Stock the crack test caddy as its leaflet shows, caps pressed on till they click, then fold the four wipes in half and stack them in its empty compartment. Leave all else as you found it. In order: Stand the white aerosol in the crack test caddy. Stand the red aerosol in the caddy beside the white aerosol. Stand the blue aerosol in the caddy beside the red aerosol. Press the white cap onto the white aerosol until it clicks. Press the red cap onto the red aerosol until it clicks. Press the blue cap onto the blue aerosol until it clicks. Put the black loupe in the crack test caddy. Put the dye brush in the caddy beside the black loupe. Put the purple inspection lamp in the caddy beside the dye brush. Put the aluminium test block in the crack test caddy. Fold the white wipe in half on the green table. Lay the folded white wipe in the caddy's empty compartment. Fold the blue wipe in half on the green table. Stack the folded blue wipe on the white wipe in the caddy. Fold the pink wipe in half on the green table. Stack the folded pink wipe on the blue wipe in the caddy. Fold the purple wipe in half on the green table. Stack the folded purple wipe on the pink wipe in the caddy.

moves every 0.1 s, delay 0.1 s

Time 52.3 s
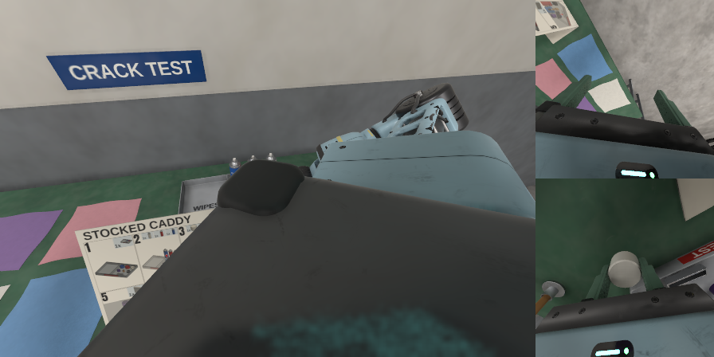C541 R523649355500600500400500508049e582542350 L355547228500600501454501411110e391526168 E437541

R492460532500507500500
R489468541500510500500
R488473547500512500500e492508508
R487476548500512500500
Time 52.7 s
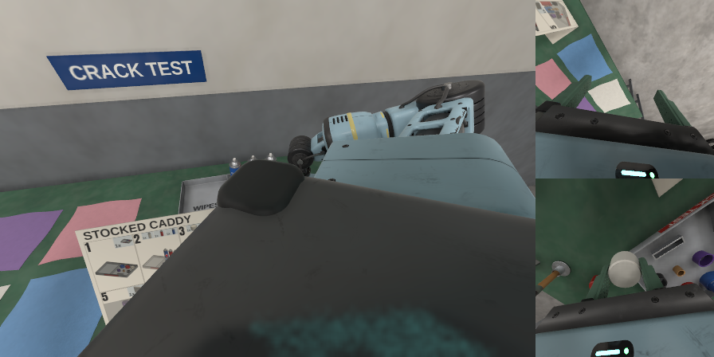C541 R520629368500600500402500518049e585540347 L355547228500600501454501411110e391526169 E437541

R487477547500512500500
R487477547500512500500
R486478548500512500500
R486481549500511500500
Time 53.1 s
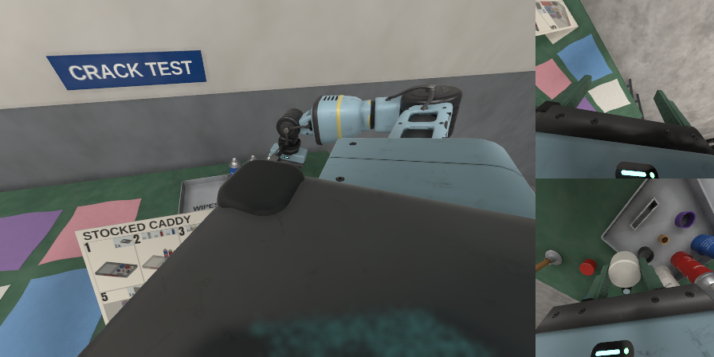C541 R515620386500600500406500534049e579543353 L354547228500600501454501411110e391526169 E437541

R485486550501510500500
R485491550501509500500
R484496550501509500500
R484500549501508500500
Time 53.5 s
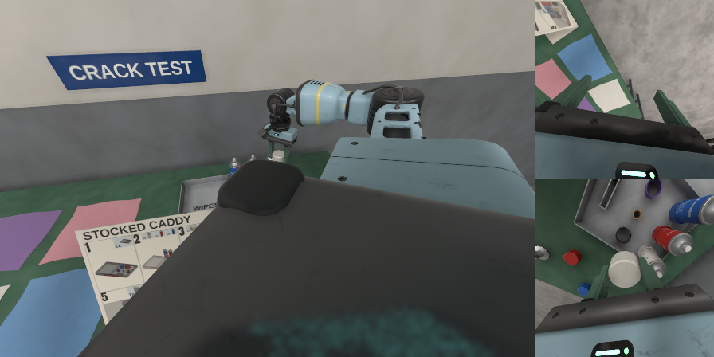C541 R507612410500600499413500550049e565546361 L354547228500600501454501411110e391526168 E437541

R487504541501507499500
R490507530501505499500
R495511517
R499514506
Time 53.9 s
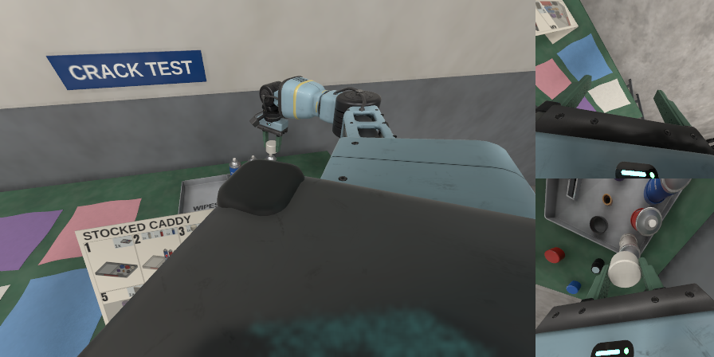C541 R501613428500600499419501559049e548550367 L355547228500600501454501411110e391526168 E437541

R501510501
hold
hold
hold
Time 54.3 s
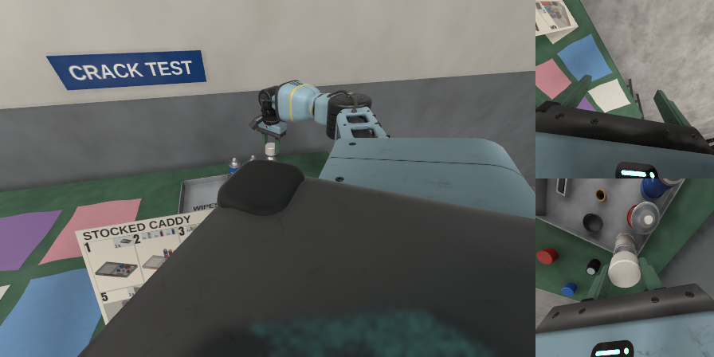C541 R501617429500600500419500559049e546551368 L355547228500600501454501411110e391526168 E437541

R500505500
R499510500
R499512500
R499511500
